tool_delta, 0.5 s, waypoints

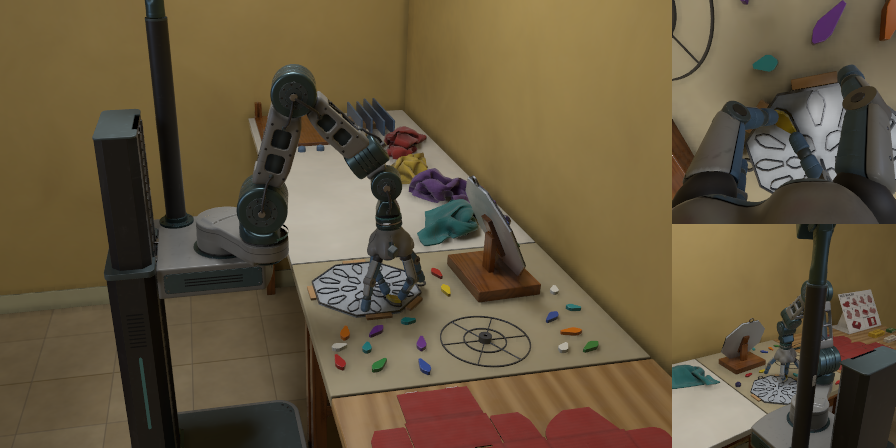R 134 850 1474, 9 99 -10, -70 14 70, 28, tips 0 -24 156, 97 0 156, 0 24 156, -97 0 156. Base. Camera 884, 0 42 91, 100 0 0

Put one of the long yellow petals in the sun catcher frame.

R500503506488499501485t500505498i500500500m500493497r500500500 B500500500
